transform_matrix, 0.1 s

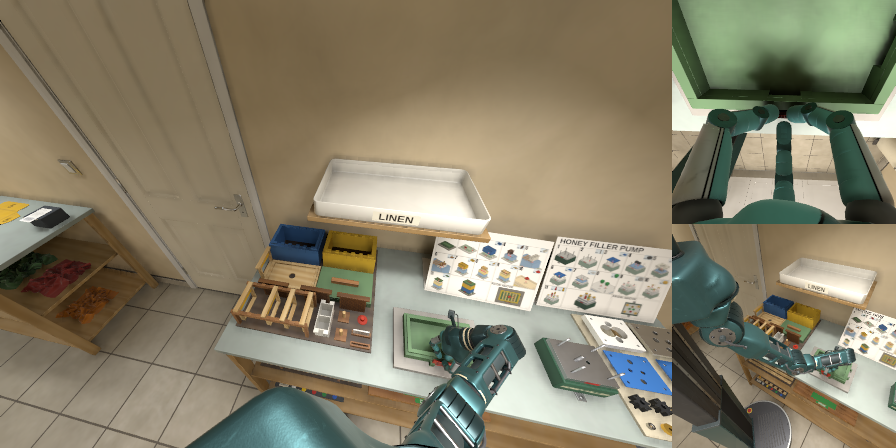R 513 70 922, -6 -2 -100, 26 -96 0, 11, tips 0 -16 150, 11 6 149, -11 6 149. Base. Head 55 42. Camera 78 69 1741, 43 61 -67, 82 -57 0
matrix: 0.963 0.264 -0.059 0.513 0.263 -0.965 -0.017 0.070 -0.062 0.001 -0.998 0.922; gripper: 0.011; thumb: 0.000 -0.016 0.150; index: 0.011 0.006 0.149; middle: -0.011 0.006 0.149
base: 0.000 0.000 0.000
head: 0.959 0.732

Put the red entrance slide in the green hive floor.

matrix: 0.963 0.264 -0.061 0.511 0.263 -0.965 -0.020 0.071 -0.064 0.003 -0.998 0.937; gripper: 0.008; thumb: 0.000 -0.014 0.150; index: 0.009 0.005 0.148; middle: -0.009 0.006 0.148
base: 0.000 0.000 -0.001
